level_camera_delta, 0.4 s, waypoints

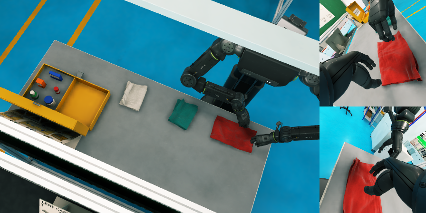R 599 1772 616, 0 100 0, 62 0 -78, 37, tips 12 14 104, 20 64 105, 5 64 105, -8 34 55, -18 33 50. L 682 1774 499, -1 100 1, 100 1 6, 36, tips 13 -15 104, 20 -64 105, 6 -63 105, -9 -34 55, -18 -33 50. Base. Camera 1894, 6 93 37, 100 -6 0

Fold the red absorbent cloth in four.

R577550471498459497501t500500500i500501500m500500500r500500500l500500499 L479552484500547504500t500500500i500499500m500500500r500500499l501500499 B500500500
